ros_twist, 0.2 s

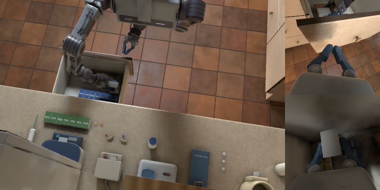R 323 -149 90, 0 77 -64, 100 0 0, 35. L 134 -110 155, 73 -36 -58, -47 -88 -4, 0. Base. Camera 857 136 1602, -32 -7 -95, -17 98 -1

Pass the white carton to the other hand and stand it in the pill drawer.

right_twist: {linear: {x: 0.000, y: 0.000, z: -0.026}, angular: {x: 0.00, y: 0.00, z: 0.00}}
right_gripper: {position: 0.000}
left_twist: {linear: {x: 0.000, y: 0.000, z: 0.000}, angular: {x: 0.00, y: 0.00, z: 0.00}}
left_gripper: {position: 0.000}
cmd_vel: {linear: {x: 0.000, y: 0.000}, angular: {z: 0.00}}
